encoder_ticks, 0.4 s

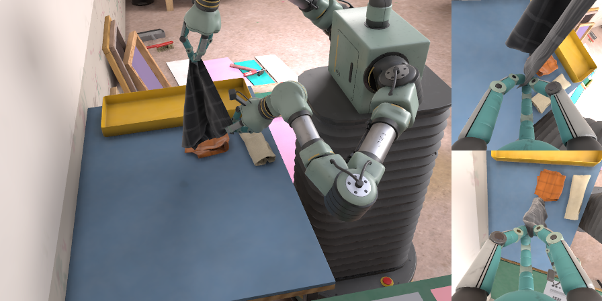R joints 129 -6 -101 54 -116 129 33, 547 29 404, 26 -19 -95, -88 36 -31, 0, tips 0 -7 148, 7 5 149, -7 1 148. L joints 70 52 -56 137 -136 83 -25, 466 111 212, 51 -55 -66, -5 -78 62, 0, tips 0 5 148, 9 -6 149, -6 -3 149. Torso joints 311. Base. Camera 619 1151 961, -10 -78 -62, -98 16 -5
3511,1981,904,2658,729,3512,2420,0,0,-7,148,7,5,149,-7,1,148,2842,2645,1415,3606,499,2991,1767,0,0,5,148,9,-6,149,-6,-3,149,311,0,0,2048

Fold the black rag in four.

3485,2024,957,2737,708,3497,2659,17,0,11,137,-17,-10,132,16,-9,131,2894,2696,1422,3612,593,3041,1699,19,0,-13,137,-15,9,133,19,11,132,311,0,0,2048
